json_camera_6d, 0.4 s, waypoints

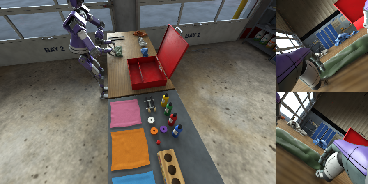R -320 -500 1538, 56 45 69, 81 -48 -34, 19, tips 15 30 124, 21 64 125, 4 64 125, -12 64 122. L -354 -647 1663, 56 45 69, -81 48 34, 19, tips 15 -30 124, 21 -64 125, 4 -64 125, -12 -64 121. Base. Camera 1734, -2 -64 -76
{"right": {"position": [-0.320, -0.500, 1.538], "rotation": [-0.178, -0.752, 0.635, 0.806, -0.482, -0.344], "gripper": 0.019, "thumb": [0.015, 0.030, 0.124], "index": [0.021, 0.064, 0.125], "middle": [0.004, 0.064, 0.125], "ring": [-0.012, 0.064, 0.122]}, "left": {"position": [-0.354, -0.647, 1.663], "rotation": [0.178, 0.752, -0.634, -0.807, 0.480, 0.344], "gripper": 0.019, "thumb": [0.015, -0.030, 0.124], "index": [0.021, -0.064, 0.125], "middle": [0.004, -0.064, 0.125], "ring": [-0.012, -0.064, 0.121]}, "base": [0.000, 0.000, 0.000]}

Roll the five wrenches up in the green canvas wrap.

{"right": {"position": [-0.335, -0.506, 1.527], "rotation": [-0.178, -0.754, 0.632, 0.870, -0.421, -0.257], "gripper": 0.026, "thumb": [0.015, 0.026, 0.125], "index": [0.021, 0.067, 0.125], "middle": [0.004, 0.067, 0.125], "ring": [-0.012, 0.068, 0.122]}, "left": {"position": [-0.368, -0.654, 1.651], "rotation": [0.177, 0.753, -0.634, -0.871, 0.420, 0.256], "gripper": 0.025, "thumb": [0.015, -0.026, 0.124], "index": [0.021, -0.067, 0.125], "middle": [0.004, -0.067, 0.125], "ring": [-0.012, -0.068, 0.121]}, "base": [0.000, 0.000, 0.000]}
